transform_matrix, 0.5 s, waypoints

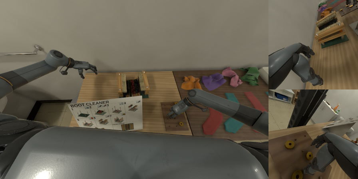R 326 -292 45, 0 0 -100, -51 86 0, 78, tips 17 -1 123, 28 94 125, 6 94 125, -13 40 66. L 542 381 192, 0 0 -100, -58 82 0, 82, tips 17 2 124, 28 -96 125, 6 -96 125, -13 -41 66. Base. Head 4 60. Camera 117 5 742, 50 3 -87, 7 -100 0
right matrix: -0.862 -0.508 0.003 0.326 -0.508 0.862 -0.001 -0.292 -0.002 -0.003 -1.000 0.045; gripper: 0.078; thumb: 0.017 -0.001 0.123; index: 0.028 0.094 0.125; middle: 0.006 0.094 0.125; ring: -0.013 0.040 0.066
left matrix: -0.815 -0.579 -0.001 0.542 -0.579 0.815 -0.004 0.381 0.003 -0.003 -1.000 0.192; gripper: 0.082; thumb: 0.017 0.002 0.124; index: 0.028 -0.096 0.125; middle: 0.006 -0.096 0.125; ring: -0.013 -0.041 0.066
base: 0.000 0.000 0.000
head: 0.070 1.048

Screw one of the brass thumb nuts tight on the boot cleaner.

right matrix: -0.857 -0.515 0.003 0.326 -0.515 0.857 0.006 -0.292 -0.006 0.004 -1.000 0.034; gripper: 0.054; thumb: 0.017 0.012 0.124; index: 0.027 0.080 0.125; middle: 0.006 0.081 0.125; ring: -0.013 0.040 0.067
left gripper: 0.083; thumb: 0.017 0.003 0.124
